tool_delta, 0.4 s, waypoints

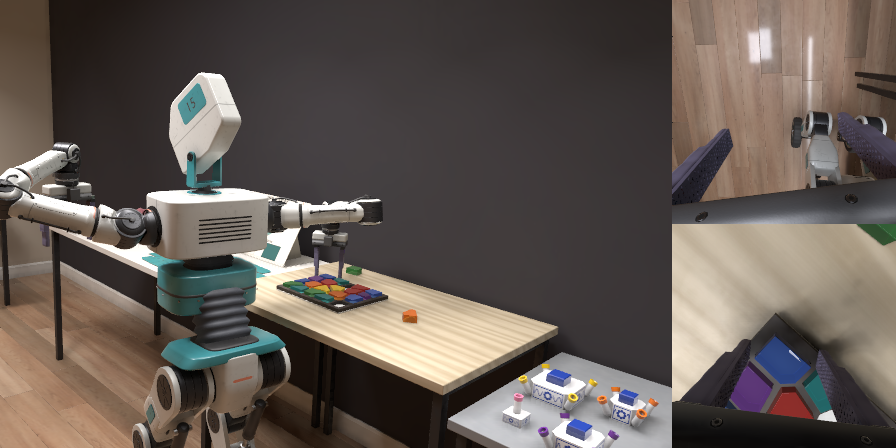R 5 625 2206, 0 100 0, 98 0 -19, 80. L -785 429 1759, 0 100 0, 61 0 80, 128. Base. Camera 656, 1 19 98, 100 -5 0

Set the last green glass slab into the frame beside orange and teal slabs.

R502500476500500501500 L500500500 B500500500
